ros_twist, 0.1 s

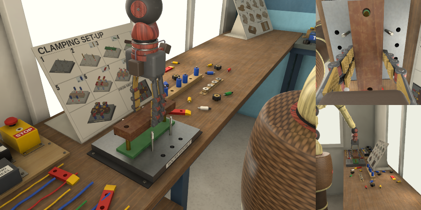R 429 207 102, 1 0 -100, 99 11 1, 57. Base. Camera 7 630 460, 59 -65 -49, -75 -67 -1

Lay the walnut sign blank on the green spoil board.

twist: {linear: {x: -0.001, y: 0.007, z: -0.022}, angular: {x: 0.00, y: 0.00, z: 0.00}}
gripper: {position: 0.047}
cmd_vel: {linear: {x: 0.000, y: 0.000}, angular: {z: 0.00}}
